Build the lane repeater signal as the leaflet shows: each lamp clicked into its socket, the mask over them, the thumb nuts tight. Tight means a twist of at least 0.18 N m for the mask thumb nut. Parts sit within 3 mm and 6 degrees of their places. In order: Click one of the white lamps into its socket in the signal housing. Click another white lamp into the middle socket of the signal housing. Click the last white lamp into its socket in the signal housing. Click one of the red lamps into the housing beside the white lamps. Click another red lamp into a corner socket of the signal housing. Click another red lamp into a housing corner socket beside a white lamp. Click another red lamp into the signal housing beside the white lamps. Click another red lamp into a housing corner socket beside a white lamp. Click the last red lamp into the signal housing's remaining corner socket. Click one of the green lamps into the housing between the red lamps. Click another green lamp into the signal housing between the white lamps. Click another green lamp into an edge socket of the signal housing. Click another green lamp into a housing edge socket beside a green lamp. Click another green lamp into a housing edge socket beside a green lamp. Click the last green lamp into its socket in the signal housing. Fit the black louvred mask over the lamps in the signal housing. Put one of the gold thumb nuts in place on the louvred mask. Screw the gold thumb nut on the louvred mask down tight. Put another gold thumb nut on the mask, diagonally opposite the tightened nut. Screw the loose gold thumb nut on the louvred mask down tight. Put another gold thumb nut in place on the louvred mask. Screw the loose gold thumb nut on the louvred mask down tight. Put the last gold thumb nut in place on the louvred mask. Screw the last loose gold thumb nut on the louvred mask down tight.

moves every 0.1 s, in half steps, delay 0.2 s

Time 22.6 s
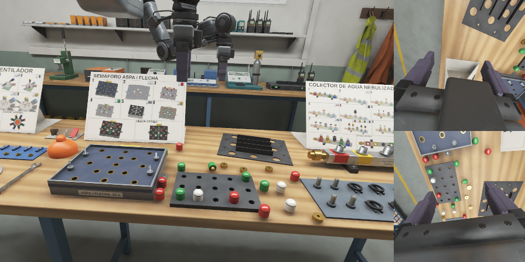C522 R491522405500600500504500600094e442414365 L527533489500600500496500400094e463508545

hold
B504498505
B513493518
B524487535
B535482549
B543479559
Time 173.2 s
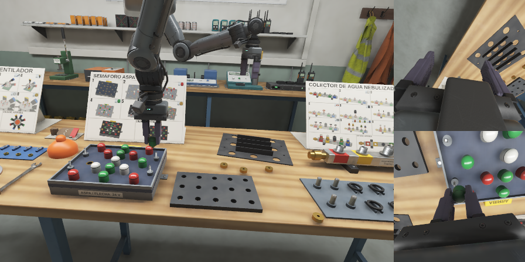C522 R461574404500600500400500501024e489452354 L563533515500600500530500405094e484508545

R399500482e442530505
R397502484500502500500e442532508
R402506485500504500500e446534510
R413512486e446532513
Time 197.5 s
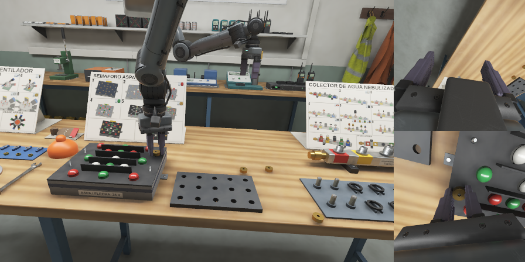C522 R469583405500600500402500482024e495457356 L563533515500600500530500405094e484508545

R500504497499608502500
R500504497499606502500
R500504497500606500500
R498504499500606500500
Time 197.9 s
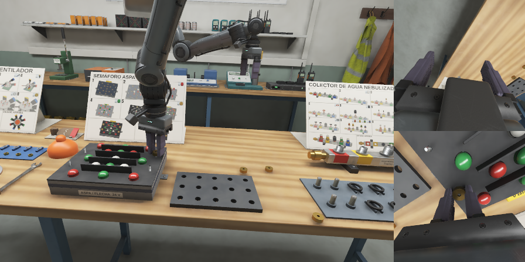C522 R469583405500600500419500559024e494457356 L563533515500600500530500405094e484508545

R498504499499606502500
R498504499500608500500
R498504499500606500500
R498504499500606500500
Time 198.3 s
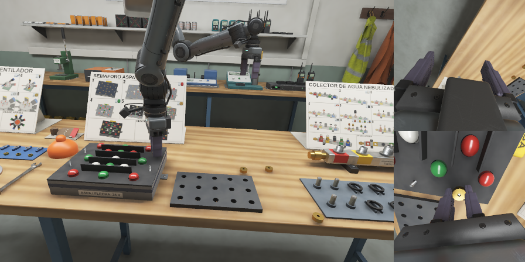C522 R470583405500600500486500599024e494457356 L563533515500600500530500405094e484508545

R498504499500606500500
R498504499500606500500
R500504500500600500500
R500504500500562500500
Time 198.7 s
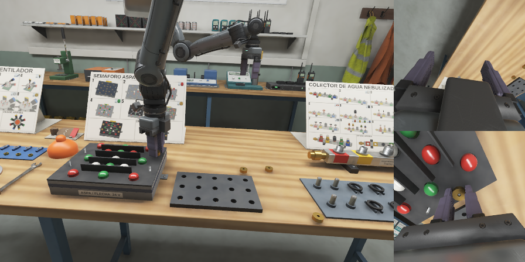C522 R470583405500600500562500579024e493457356 L563533515500600500530500405094e484508545

R500504500500522500500
hold
hold
R500504500500500500515
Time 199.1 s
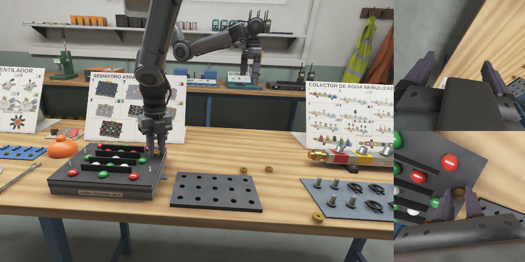C522 R469583405500600500586500550024e492457355 L563533515500600500530500405094e484508545

R500504500500500500510
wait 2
R499504502
hold
R500500500500492500500
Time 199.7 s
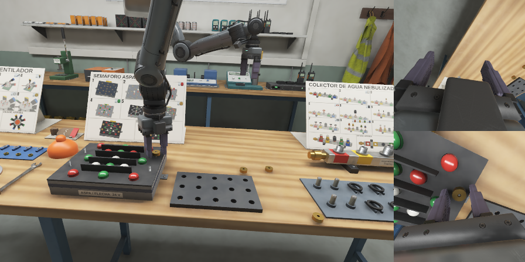C522 R469584405500600500586500550034e492457356 L563533515500600500530500405094e484508545

R501500498500456500500
R500500500500416500500
R500500500500398500500
R500500500500396500500
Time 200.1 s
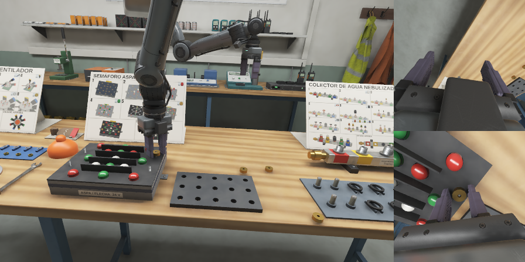C522 R469584405500600500565500576034e492457356 L563533515500600500530500405094e484508545

R498500499500396500500
R500500500500394500500
R500500500500394500500
R500500500500394500500
